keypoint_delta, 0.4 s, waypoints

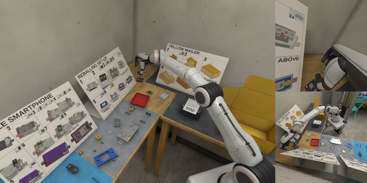R 13 683 1112, -30 93 20, -29 -29 91, 34, tips 22 28 165, 22 103 162, 9 62 106, -14 57 94, -31 56 85. Camera 752, 1 63 77, 100 -2 0

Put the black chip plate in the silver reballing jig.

R510515483493497478536520475t501504491i501498494m500500500r500500500l499500500
